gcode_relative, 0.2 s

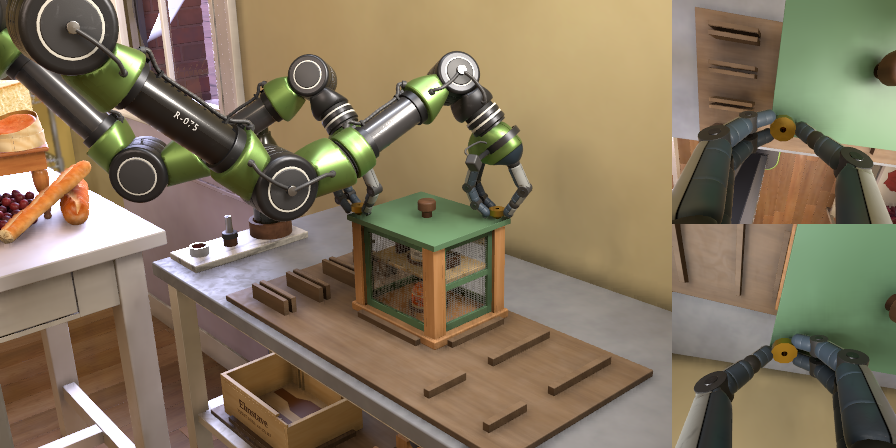R 734 -339 219, 13 7 -99, -38 93 1, 19, tips 0 -20 144, 12 17 146, -12 16 145. L 575 -156 218, 14 3 -99, 10 -99 -2, 20, tips 0 19 145, 12 -18 146, -12 -17 146. Base. Camera -236 -1290 688, 52 78 -34, 82 -57 -6

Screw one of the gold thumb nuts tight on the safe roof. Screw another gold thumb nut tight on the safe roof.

T1 G91 G1 X-0.4 Y-0.1 Z-0.1 A0.2 B-0.2 C-25.0 S3.9
T2 G91 G1 X0.1 Y0.3 Z0.9 A-0.1 B0.0 C-24.9 S4.6
T2 M100 (thumb) 0.0 -3.6 -1.5
T2 M100 (index) 0.0 2.5 -0.7
T2 M100 (middle) 0.0 1.7 -0.4
